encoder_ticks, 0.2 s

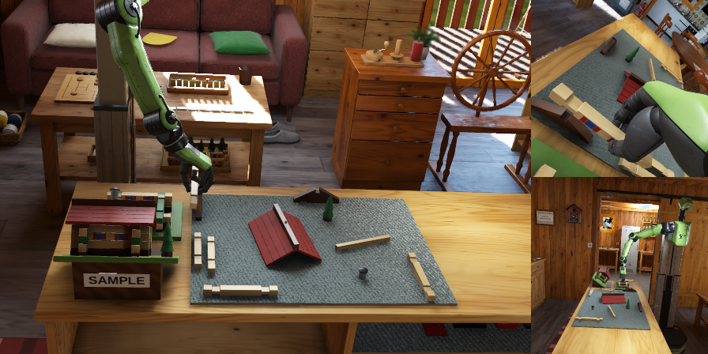R joints -55 63 73 16 61, 161 -567 121, -6 -5 -100, 100 1 -6, 14, tips 15 32 124, 23 61 125, 6 60 125, -11 42 56. Torso joints 935. Base. Camera 147 -2123 1036, 11 87 -49, 99 -9 8
1419,2767,2873,2224,2742,14,15,32,124,23,61,125,6,60,125,-11,42,56,935,0,0,2048

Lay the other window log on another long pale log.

1421,2766,2871,2227,2740,0,16,44,120,23,55,123,6,54,123,-11,42,56,935,-18,0,2047
